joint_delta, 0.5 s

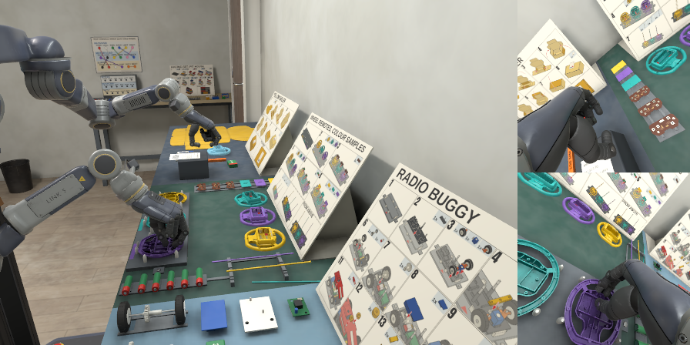R joints -46 -6 25 121 -15 -82 26, 400 -136 28, 1 -1 -100, 99 -11 1, 7, tips 15 37 124, 24 58 126, 6 59 124, -10 43 56, -22 41 51. L joints 74 62 -77 103 51 -72 21, 505 331 125, 0 0 -100, -100 1 0, 18, tips 17 -24 106, 17 -70 108, 6 -44 74, -10 -40 66, -21 -39 60. Torso joints 563. Base. Camera 492 -911 473, 15 93 -34, 99 -17 -2

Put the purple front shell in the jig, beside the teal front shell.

R505522504516499469479503t500499500i500500500m500501500r500500500l500500500 L500500500500500500500501t500500500i500500500m500500500r500500500l500501500 B500500500
